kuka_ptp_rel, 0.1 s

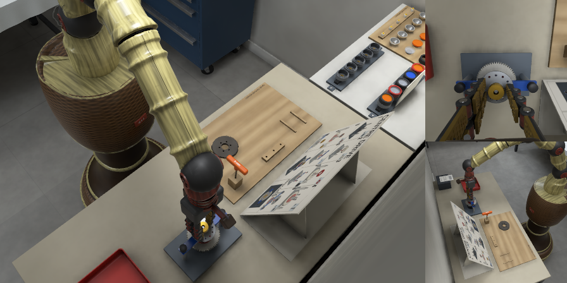R joints 20 30 25 70 0 54 166, 677 -231 130, 0 0 -100, 10 99 0, 36. Torso joints 248. Base. Camera 908 -507 1039, -34 45 -83, 79 61 1

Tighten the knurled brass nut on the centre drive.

PTP_REL {A1 -0.03, A2 0.11, A3 -0.07, A4 -0.11, A5 0.05, A6 0.12, A7 -12.45}
